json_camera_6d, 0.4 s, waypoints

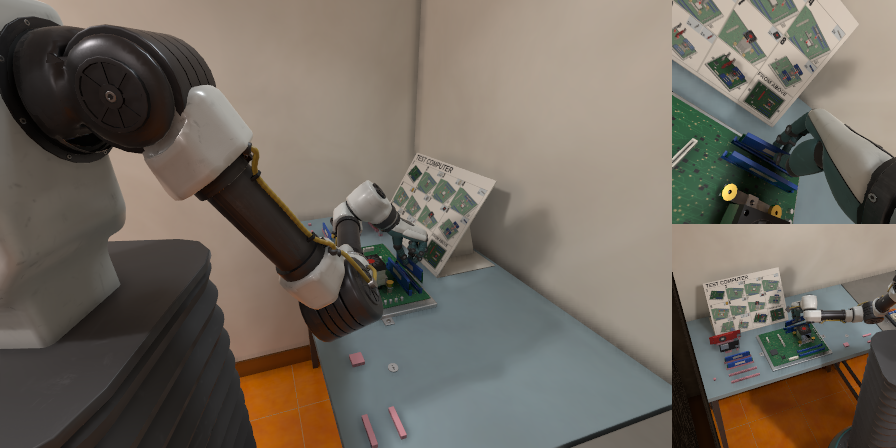R 193 93 813, 13 90 42, 96 -22 18, 2, tips 15 38 124, 25 54 126, 6 55 125, -11 43 56, -22 42 51. Base. Camera 510, -6 -91 -41
{"arm": {"position": [0.193, 0.093, 0.813], "rotation": [-0.253, -0.380, 0.890, 0.959, -0.218, 0.180], "gripper": 0.002, "thumb": [0.015, 0.038, 0.124], "index": [0.025, 0.054, 0.126], "middle": [0.006, 0.055, 0.125], "ring": [-0.011, 0.043, 0.056], "little": [-0.022, 0.042, 0.051]}, "base": [0.000, 0.000, 0.000]}

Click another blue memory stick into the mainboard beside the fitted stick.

{"arm": {"position": [0.192, 0.098, 0.816], "rotation": [-0.193, -0.418, 0.888, 0.974, -0.192, 0.121], "gripper": 0.000, "thumb": [0.019, 0.055, 0.118], "index": [0.021, 0.044, 0.122], "middle": [0.006, 0.048, 0.122], "ring": [-0.011, 0.043, 0.055], "little": [-0.021, 0.040, 0.052]}, "base": [0.000, 0.000, 0.000]}
